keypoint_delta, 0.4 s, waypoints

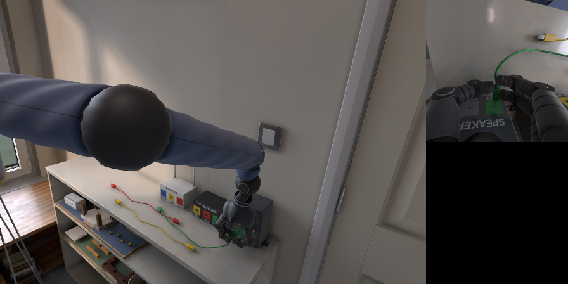R 102 619 698, -10 98 17, -82 -17 54, 3, tips 0 -16 159, 15 6 160, -15 14 160. Camera 652, 2 34 94, 100 -6 0

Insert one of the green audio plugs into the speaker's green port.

R507500507496499503504500498t500518489i500487492m500485493
